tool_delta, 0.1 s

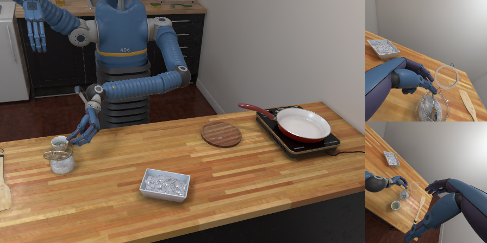R -509 529 1254, 0 100 0, 33 0 -94, 116, tips 15 -27 139, 23 111 142, 6 111 142, -11 112 137. L -371 846 1054, -60 47 -64, -76 -9 65, 15, tips 15 -26 144, 24 -56 143, 6 -56 142, -9 -31 70. Camera 1893, 5 57 82, 100 -8 0

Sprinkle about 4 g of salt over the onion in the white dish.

R500500500 L494493498502521466500t500500500m500500500r500500500
